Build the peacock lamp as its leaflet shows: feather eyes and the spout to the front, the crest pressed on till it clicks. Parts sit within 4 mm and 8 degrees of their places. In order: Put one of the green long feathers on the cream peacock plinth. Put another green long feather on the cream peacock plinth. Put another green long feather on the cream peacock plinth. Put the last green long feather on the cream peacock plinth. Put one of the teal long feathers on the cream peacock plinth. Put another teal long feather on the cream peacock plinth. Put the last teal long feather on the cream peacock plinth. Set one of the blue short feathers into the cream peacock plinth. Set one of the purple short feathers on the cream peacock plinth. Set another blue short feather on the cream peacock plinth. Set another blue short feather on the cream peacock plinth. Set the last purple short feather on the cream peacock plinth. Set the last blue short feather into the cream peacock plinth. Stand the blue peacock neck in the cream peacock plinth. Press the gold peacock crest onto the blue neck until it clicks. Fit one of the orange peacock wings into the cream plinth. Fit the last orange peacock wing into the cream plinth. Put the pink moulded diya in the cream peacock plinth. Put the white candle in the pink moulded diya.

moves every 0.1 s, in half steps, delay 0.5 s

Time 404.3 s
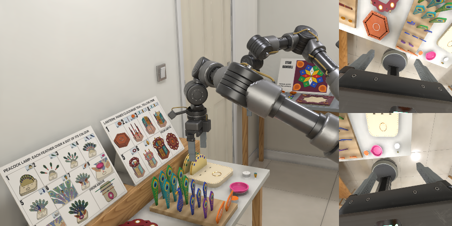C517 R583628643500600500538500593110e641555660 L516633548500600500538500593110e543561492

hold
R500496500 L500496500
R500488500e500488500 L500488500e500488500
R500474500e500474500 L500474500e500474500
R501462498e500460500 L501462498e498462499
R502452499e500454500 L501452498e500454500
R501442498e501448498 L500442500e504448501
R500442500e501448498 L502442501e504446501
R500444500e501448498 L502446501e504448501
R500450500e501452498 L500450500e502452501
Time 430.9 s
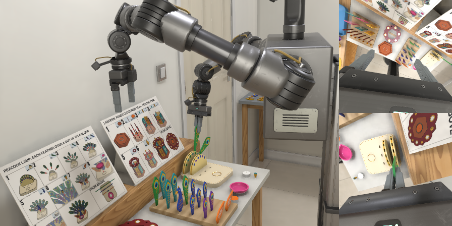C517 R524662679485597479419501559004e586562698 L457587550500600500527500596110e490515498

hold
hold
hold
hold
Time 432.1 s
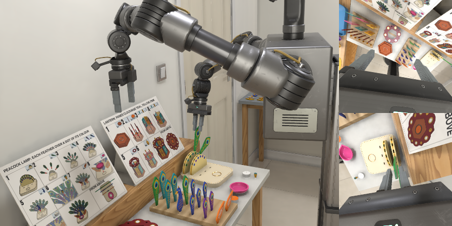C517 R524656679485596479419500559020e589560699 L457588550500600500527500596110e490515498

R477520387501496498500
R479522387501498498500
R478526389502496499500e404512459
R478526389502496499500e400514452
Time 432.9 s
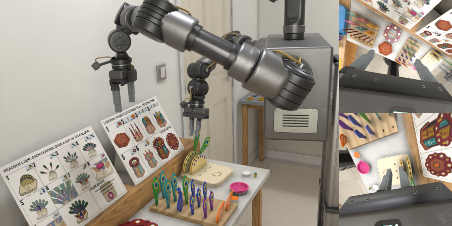C517 R517656642487597481417500556020e566559692 L457587550500600500527500596110e490515498

R478526391502496499500e409524411
R478524389502496499500
R477522393502496499500
R480520398
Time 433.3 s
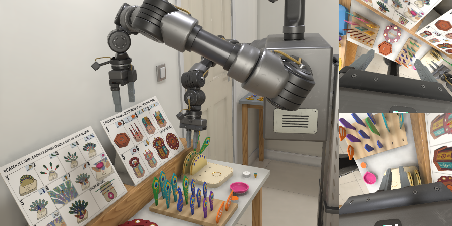C517 R513661621489598483416500554020e547564680 L457588550500600500527500596110e490515498

R484516420501498498500
R490512443501498498500
R494506471
R499502489
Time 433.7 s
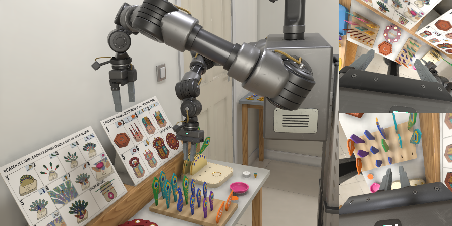C517 R508666599491598484414500551020e530568662 L457588550500600500527500596110e490515498

hold
hold
hold
hold
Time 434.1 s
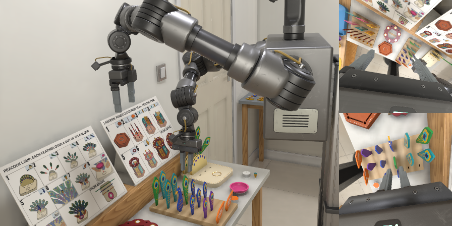C517 R506669587492598485414501550020e523572651 L457588550500600500527500596110e490515498

hold
hold
R499520498502500501500e497512491
R497542495e496528484
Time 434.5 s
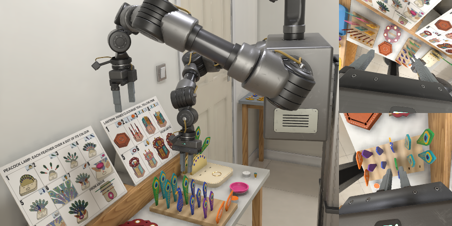C517 R506669587492598484414501550020e523572651 L457587550500600500527500596110e490515498

R497556491e497538482
R494552492e500534487
R496548493
R497538495
R501524496
hold
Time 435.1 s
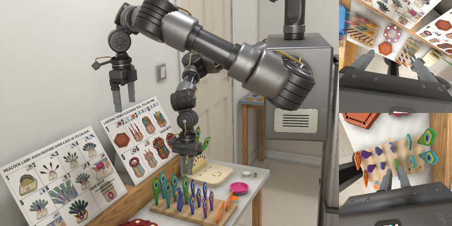C517 R505674586492599485414500550020e523576648 L457587550500600500527500596110e490515498

R500500500
R500498500499500502480
hold
hold
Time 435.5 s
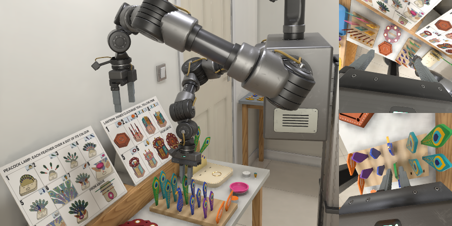C517 R504683585492599485414500550020e523582646 L457588550500600500527500596110e490515498

R500500500
hold
hold
hold
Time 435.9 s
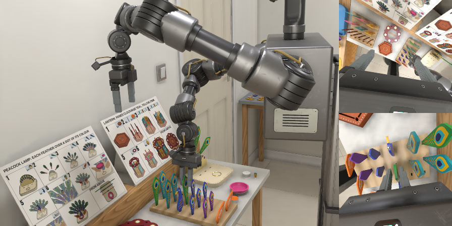C517 R505683585491598485414500550010e523582646 L457587550500600500527500596110e490515498

hold
R500478500
R501454504501500498500
R500440523503500497500
R500442548508502494500
R500448577511504491500e509438534
R502456599515506490500
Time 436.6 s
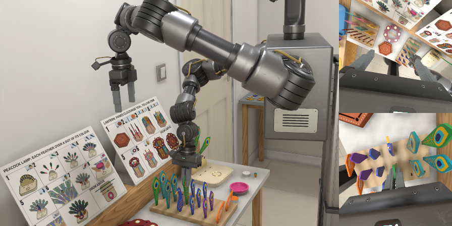C517 R505683585491598485414500550004e523581647 L457587550500600500527500596110e490515498

R504464614516506488500
R507470619516506488500
R506474621518506489500
R509476619518506489500e526462539
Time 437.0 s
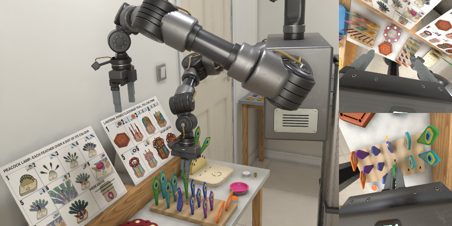C517 R505672591493599488414500551004e524571651 L457587550500600500527500596110e490515498

R509476617517504491500e527462535
R507476619515504492500
R506476614512504493500
R506478606512504493500
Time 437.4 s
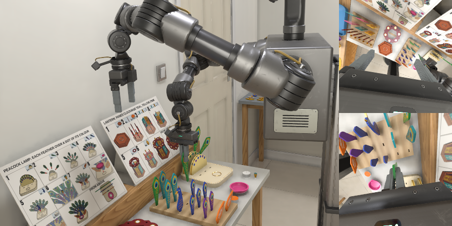C517 R505665613500600498416501555004e529563661 L457587550500600500527500596110e490515498

R507482583510502495500
R505486560
R502490530502502499500
hold
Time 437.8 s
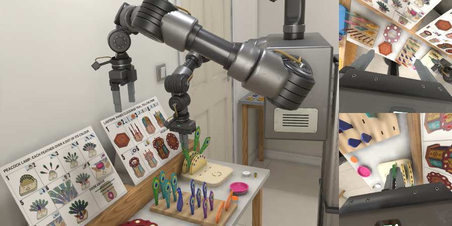C517 R507660638507599509418501558004e535557669 L457588550500600500527500596110e490515498

R500500500
hold
hold
R500500500
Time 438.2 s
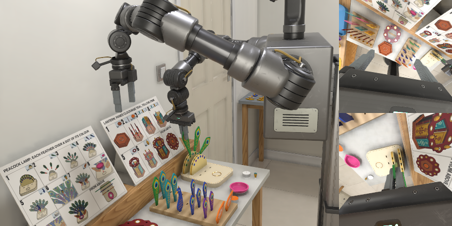C517 R508657651510599513419500558004e540554673 L457587550500600500527500596110e490515498

hold
hold
R491506508
R482512518
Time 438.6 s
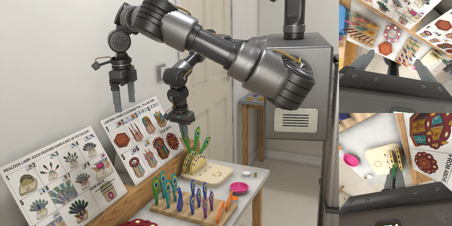C517 R508657652510599514419500559004e540554673 L457587550500600500527500596110e490515498

R486516519
R494518513
R502516507
R503514503
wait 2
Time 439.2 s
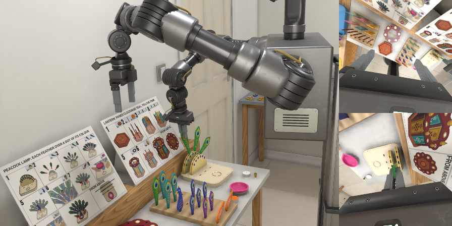C517 R506659654510598514419500559004e539556673 L457587550500600500527500596110e490515498

R500500500
hold
hold
R501506502e499500498
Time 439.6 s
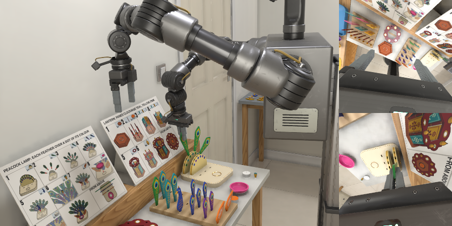C517 R506662655510599514419500559004e539558673 L457587550500600500527500596110e490515498

R503514503e499502502
R505518506e503512505
R505516506500500500516e504516507
R503512503e503514505
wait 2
